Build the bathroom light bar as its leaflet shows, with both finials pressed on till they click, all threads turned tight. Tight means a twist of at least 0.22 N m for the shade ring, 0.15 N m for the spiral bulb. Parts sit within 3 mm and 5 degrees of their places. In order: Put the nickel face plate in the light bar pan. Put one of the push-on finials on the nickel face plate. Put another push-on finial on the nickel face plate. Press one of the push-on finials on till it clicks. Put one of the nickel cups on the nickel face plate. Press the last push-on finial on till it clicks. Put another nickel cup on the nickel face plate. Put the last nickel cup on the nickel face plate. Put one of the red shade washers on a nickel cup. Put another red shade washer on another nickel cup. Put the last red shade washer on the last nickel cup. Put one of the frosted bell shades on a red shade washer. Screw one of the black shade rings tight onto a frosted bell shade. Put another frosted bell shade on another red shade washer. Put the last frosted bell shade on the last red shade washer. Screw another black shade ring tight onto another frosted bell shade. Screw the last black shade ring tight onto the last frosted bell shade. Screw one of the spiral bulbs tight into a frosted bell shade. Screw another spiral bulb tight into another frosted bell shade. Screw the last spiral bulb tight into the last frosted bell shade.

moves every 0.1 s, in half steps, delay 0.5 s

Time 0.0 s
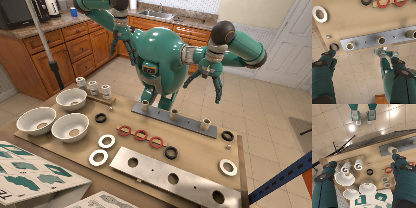C541 R463581428500600500584500446126t500425646i512574647m488574647e408535476 L554588379499600499415500553126t500575645i512426647m488426647e615560412

hold
B501502501
B504506505
B508512510
B512519515
B515525519
B518529522
B520532524
B520534526
B521535527
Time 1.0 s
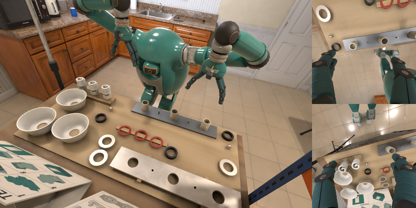C541 R467581424500600500586500448126t500425646i512574647m488574647e410535472 L558588376500600499414500551126t500575645i512426647m488426647e618560411

B521535527
B520533526
B518531524
B516526520
B514522516
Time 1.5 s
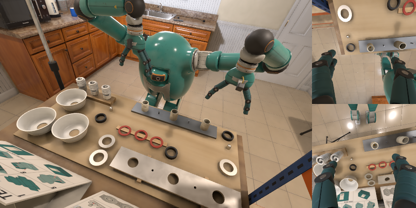C541 R484581402500600500590500456126t500425646i512574647m488574647e422535447 L579588362500600499410500543126t500575645i512426647m488426647e634560403

B510516513
B506510508
hold
hold
hold
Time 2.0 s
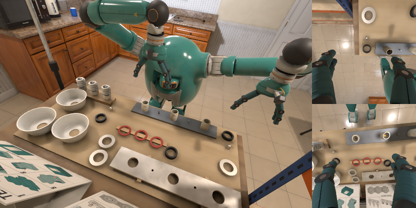C541 R503581382500600500593500464126t500425646i512574647m488574647e438535420 L601588351499600499406500535126t500575645i512426647m488426647e653560397

hold
hold
R492506503t500504500i500496500m500496500 L493520504500492500500
R478514506t500512500i500488500m500488500 L480542510500482500500
R466522509 L467570516500470500500
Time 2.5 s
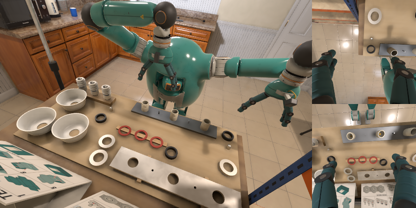C541 R506581379500600500594500466126t500425646i512574647m488574647e442535413 L606588350500600499406500533126t500575645i512426647m488426647e658560396

R455528511t500510499i500490499m500490499 L460592520500460500500
R446536515t500507500i500489500m500489500 L449602517500454500500
R442536517t500506500i500489500m500489500 L446596512501454502500
R461524510t500506500i500488500m500488500 L465558508501470502500
Rt500506500i500489500m500489500 L488520503
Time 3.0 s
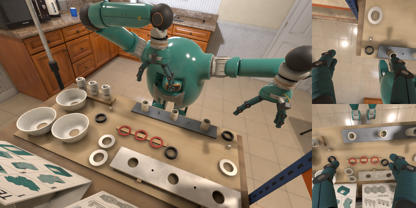C541 R503584380500600500594500466111t500435646i512563647m488563647e438537415 L602597351500600499402500521126t500575645i512426647m488426647e659560396

R501500502t500507500i500488500m500488500
Rt500508500i500488500m500488500
R500500500t500509500i500488500m500488500
Rt500509500i500488500m500488500 L497500499
Rt500509500i500488500m500488500
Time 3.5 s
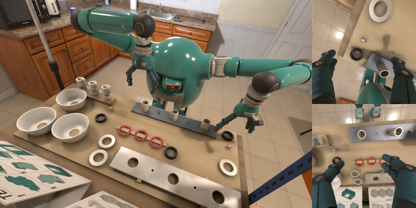C541 R492590382500600500594500466087t500445646i512548647m488548647e428542420 L592615354500600500400500491126t500575645i512426647m488426647e657561393

Rt500509500i500495500m500495500
Rt500512500i500494500m500494500
Rt500512500 L498500501
Ri500499500m500499500
Rt500505499i500494499m500494499
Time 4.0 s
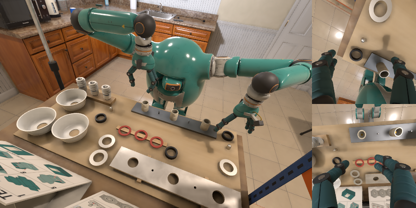C541 R492590383500600500594500466057t500457646i512531647m488531647e428542420 L592616354499600500400499491126t500575645i512426647m488426647e657561393

Rt500504500i500499500m500499500
Rt500507498i500495499m500495499
Rt500502500i500501500m500501500 Le501504494
Re500494504 L498500501
L498500501501502502500e501504494
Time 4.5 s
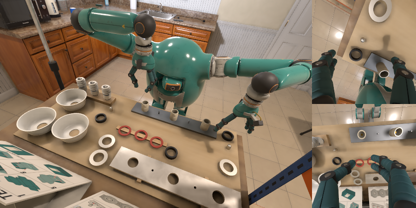C541 R492590383500600500594500466034t500472646i512523647m488523647e428542420 L592616354499600500400499491126t500575645i512426647m488426647e657561393

Le504504495
L499502498
L499498498500500500500e499492498
Le499492498
L498500501e499496498
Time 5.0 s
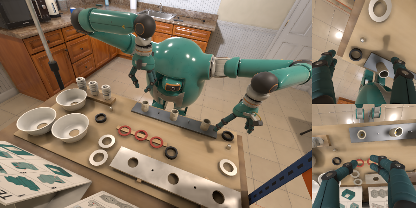C541 R492590382500600500594500466029t500476645i512522646m488522646e428542420 L592615354499600500400499491126t500575645i512426647m488426647e657561393

Le499500498
Le508574464
L499500498e507606451
R494504501 L481506495500500500500t500492500i500509500m500509500e498608436
R486510504 L455518488503494501500t500488500i500512500m500512500e478598415
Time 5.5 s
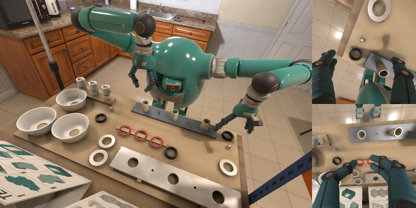C541 R492590383500600500594500466029t500476645i512522646m488522646e428541420 L592616354499600500400499492126t500575645i512426647m488426647e657561393

R478516506 L430524482504490500500t500489500i500511500m500511500e457596393
R474516507 L411526475503486498500t500499500i500500501m500500501
R474516507 L400528472501482497500t500493502i500505501m500505501
R474518507 L391528464500478496500t500500499i500503499m500503499
R458526512 L370522446499466494500t500498499i500502499m500502499
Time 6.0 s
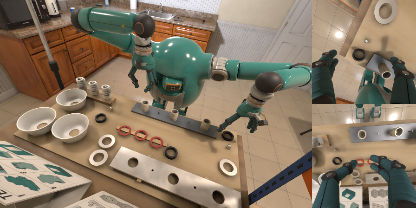C541 R491591383500600500594500466029t500476645i512522646m488522646e428541420 L596615354500600499401499486122t500570646i512432647m488432647e660565394

R440538516 L357516424497454492500t500499500i500500499m500500499e358562355
R431544517 L355510414497448492500t500488501i500508501m500508501e352534375
R431544517 L371506417497448495500t500498500i500503500m500503500e374494414
R434544519 L395508426497450499500t500503499i500498500m500498500e404464447
R435542521500500500500 L405506427497452502500e412450460
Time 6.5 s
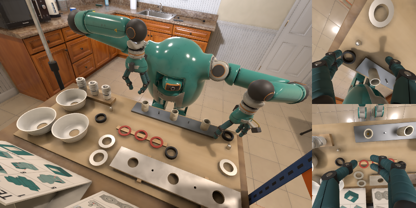C541 R483597385500600500594500466029t500476645i512522646m488522646e420546426 L584621348497600501406498467104t500562646i512440647m488440647e651585375

R434544519 L404508425497452502500e406464466
R432546519 L403508424498452501500e394486469
R435542517 L408506428497456502500
R438542517 L416508437497460502500
R447532514 L436504450497468502500
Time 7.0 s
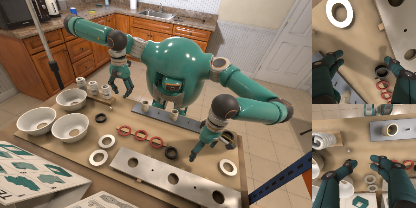C541 R464609391500600500594500466030t500476645i512522646m488522646e409553440 L552624327500600501431501428102t500560646i512441647m488441647e618583352

R456528513 L461504468498480501500
R470520509 L482502483499490503500
R482512504 L495500492
R489506502
hold
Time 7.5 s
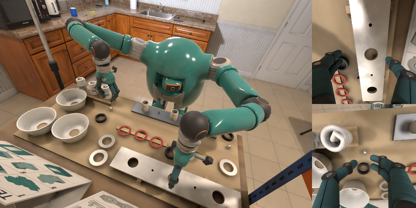C541 R448619395500600500594500466030t500476645i512522646m488522646e403559453 L530626310500600500460501408104t500561646i512440647m488440647e594581347

hold
hold
L509518499500498500500
L518534498500496500500t500494500i500503500m500503500
L515542498t500487500i500511500m500511500
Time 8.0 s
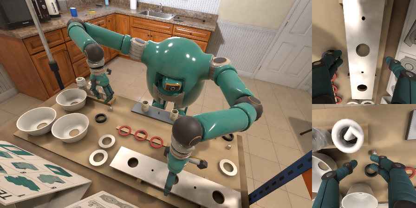C541 R442623397500600500594500466030t500476645i512522646m488522646e401561459 L526626307500600500467500406104t500561646i512440647m488440647e587581347

L504538500500498500500t500488500
L500522500i500511500m500511500
Lt500500501i500504500m500504500
Lt500480500i500518500m500518500
Lt500460494i500531497m500531497
Lt500454490i500535496m500535496
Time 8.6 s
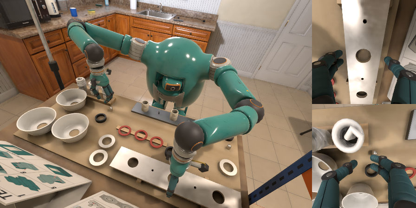C541 R442623397500600500594500466030t500476645i512522646m488522646e401561459 L529633307500600500469500405089t500553646i512447647m488447647e590585347

L500500500t500454489i500539493m500539493
L500484504t500451487
L502466518
L504458552
L507462587
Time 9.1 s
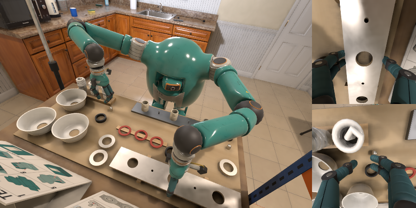C541 R442623397500600500594500466030t500476645i512522646m488522646e401561459 L529635307500600500469500405084t500551646i512450647m488450647e590586347

L510470607
L511472616502502499500e542472507
L510472619e535466507
L508470620e525472506
L510474619
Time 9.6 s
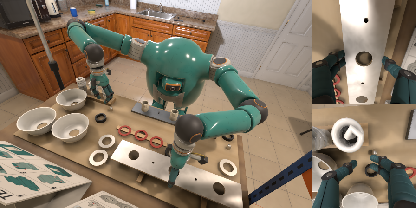C541 R442623397500600500594500466030t500476645i512522646m488522646e401561459 L529629314500600500469500405083t500550646i512450647m488450647e593584347

L508472615500500500500
L509478617
L510482619
L508490612502502499500
L507498599
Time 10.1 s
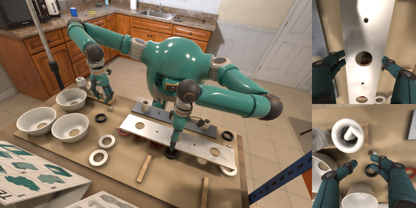C541 R442623397500600500594500466030t500476645i512522646m488522646e401561459 L531622346500600500468499405083t500550646i512450647m488450647e603578349

L504510568
L501518535
L500514514
hold
hold
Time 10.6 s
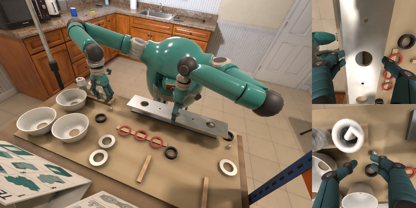C541 R442623397500600500594500466030t500476645i512522646m488522646e401561459 L533618377500600499467499406083t500550646i512450647m488450647e601574349

hold
hold
hold
hold
L500500504
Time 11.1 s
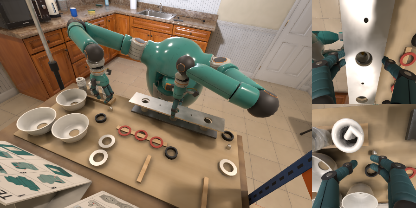C541 R442623397500600500594500466030t500476645i512522646m488522646e401561459 L534621384500600500467500406083t500550646i512450647m488450647e597574348

L500502507
L500506504
L501510502501500502500
L500512500
L500512500
L500518500
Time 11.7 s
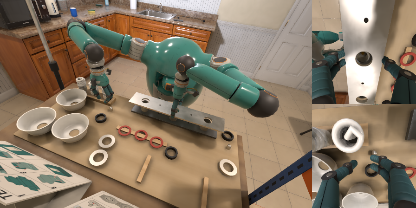C541 R442623397500600500594500466030t500476645i512522646m488522646e401561459 L534621384500600500467500406083t500550646i512450647m488450647e597574348

L501522502
L503522501
hold
hold
hold
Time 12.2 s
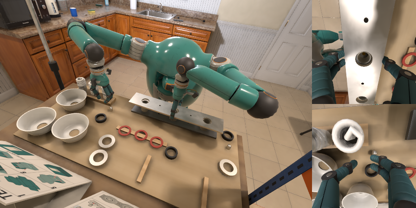C541 R442623397500600500594500466030t500476645i512522646m488522646e401561459 L534623385499600500467500406083t500550646i512450647m488450647e597576348

Lt500453488i500539493m500539493
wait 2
L502504499
L502492499t500454489i500537494m500537494
L502490499499498498500
L502490499498496501500t500455490
L500492500500496500500
L500496500
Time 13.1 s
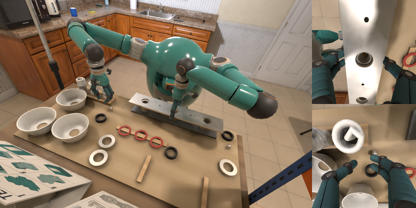C541 R442623397500600500594500466030t500476645i512522646m488522646e401561459 L533623385499600500467500406083t500551645i512451646m488451647e597576348

R500502500
hold
hold
L499502503503500501500
L499508503506498501500
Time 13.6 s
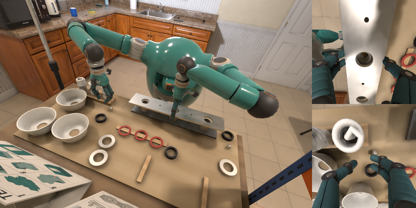C541 R442623397500600500594500466030t500476645i512522646m488522646e401561459 L534622385499600500470500405083t500551645i512451647m488451647e597575348

L500510500504498502500
L500512500e507504500
L501514502e504504500
L500512500e502506499
L500508500e502504499
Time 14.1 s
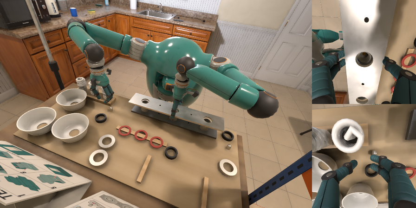C541 R442623397500600500594500466030t500476645i512522646m488522646e401561459 L534622385499600501470501405083t500551645i512451647m488451647e597575348

L500500500
hold
hold
hold
hold
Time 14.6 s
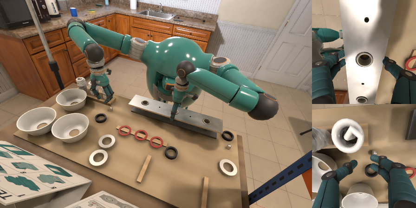C541 R442623397500600500594500466030t500476645i512522646m488522646e401561459 L534626385498600503470502405083t500551645i512451647m488451647e599578348

L500500500500502500500
L502504499500504500500
L502508499
L500508500
L498508501
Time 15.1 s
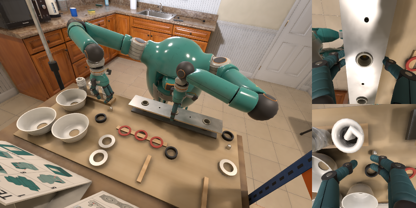C541 R442623397500600500594500466030t500476645i512522646m488522646e401561459 L534626385498600503470502405083t500551645i512451647m488451647e599578348

L500508500
L500508500
L500510500
L500512500
L500496500
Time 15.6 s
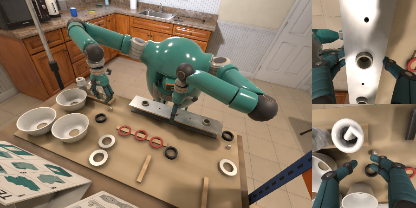C541 R442623397500600500594500466030t500476645i512522646m488522646e401561459 L534628385499600503469502405083t500551645i512451647m488451647e599579348

hold
hold
hold
hold
L500498500
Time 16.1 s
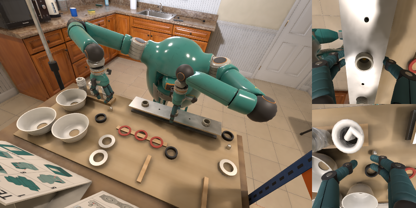C541 R442623397500600500594500466030t500476645i512522646m488522646e401561459 L534630385498600502469502405083t500551645i512451647m488451647e599580348

L500496500
L501492502
L501490502
hold
L500500500
L500506500
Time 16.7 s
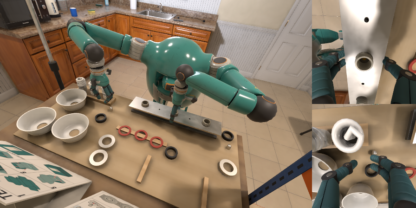C541 R442623397500600500594500466030t500476645i512522646m488522646e401561459 L534629385499600503469502405083t500551645i512451647m488451647e599580348

L500508500
L500508500
L500508500
L500510500
L500510500
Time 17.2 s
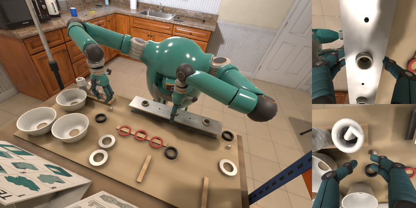C541 R442623397500600500594500466030t500476645i512522646m488522646e401561459 L534629385499600503469502405083t500551645i512451647m488451647e599579348

L501510502
L500498500
hold
hold
hold
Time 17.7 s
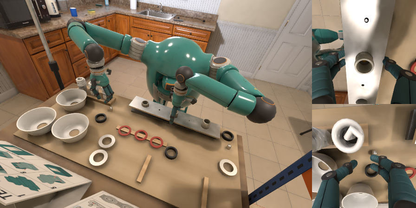C541 R442623397500600500594500466030t500476645i512522646m488522646e401561459 L534632385498600503469502405083t500551645i512451647m488451647e599581348

hold
hold
hold
L500494500500496500500
L500490500500490500500
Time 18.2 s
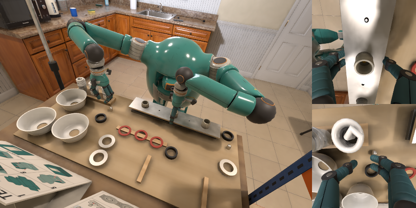C541 R442623397500600500594500466030t500476645i512522646m488522646e401561459 L534632385498600503469502405083t500551645i512451647m488451647e599582348

L500492500500492500500
Lt500456490i500535494m500536494
L500500500500496500500
L500504500500494500500
L500508500
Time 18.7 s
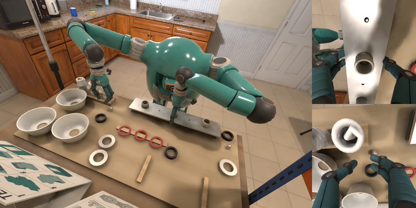C541 R442623397500600500594500466030t500476645i512522646m488522646e401561459 L534632385499600503471502404083t500551645i512451647m488451647e599582348

L500510500
L500510500
L500508500
L500508500
L500508500500496500500
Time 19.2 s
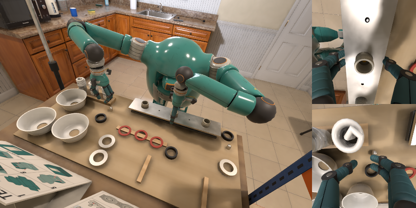C541 R442623397500600500594500466030t500476645i512522646m488522646e401561459 L534632385498600503473502404083t500551645i512451647m488451647e599581348

L500506500
hold
hold
R517508497 Lt500460493i500532496m500532496
R534516493 L500498500500500500500t500481499i500515499m500515499
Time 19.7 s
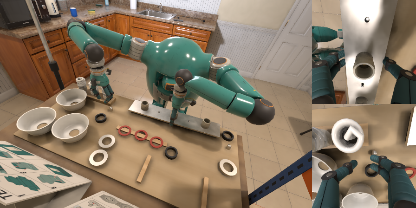C541 R442623397500600500594500466030t500476645i512522646m488522646e401561459 L534635385498600503473502404083t500551645i512451647m488451647e599584348

R536518494 Lt500501500i500499500m500499500
R532516494 Lt500502500i500498500m500498500
R518510496500502500500 Lt500502500i500497500m500497500
L500496500t500503500i500497500m500497500
L501488502t500509500i500492500m500492500
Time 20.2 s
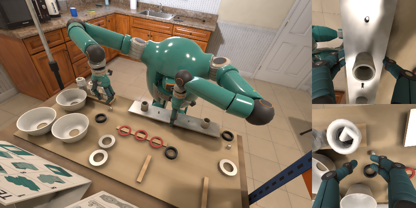C541 R444624396500600500594500466030t500476645i512522646m488522646e402561458 L534636385499600503474503403083t500551645i512451647m488451647e599584348

L501480502t500507500i500493500m500493500
L505468497500504500500t500503500
L513458490500508500500
L530460479500518500500t500499500
L548468470500530500500
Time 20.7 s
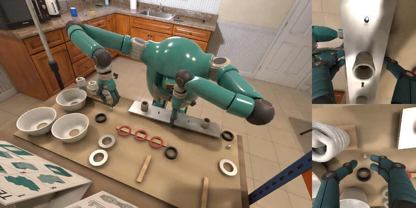C541 R450627395500600500594501465030t500476645i512522646m488522646e402562452 L534634385498600503474502404095t500558645i512445647m488445647e599583348

L558472464500536500500
L561472462500538500500t500495500i500504500m500504500
L560474460500538500500t500488500i500512500m500512500
L560478460500538500500i500512500m500512500
L560482460500538500500t500492500i500512500m500512500
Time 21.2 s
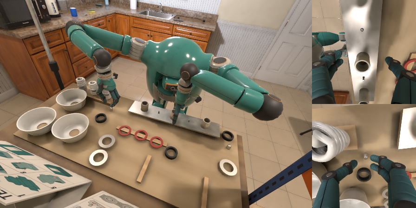C541 R450627395500600500594500465030t500476645i512522646m488522646e402562452 L539625382498600503464502407102t500560645i512441647m488441647e604578349

L562488459498540501500t500495500i500512500m500512500
L562494459498540501500t500496500i500512500m500512500
L562500459500540500500t500494500i500512500m500512500e565484552
L564508458500540500500t500492500i500512500m500512500e564480557
L565514460500540500500t500491500i500512500m500512500
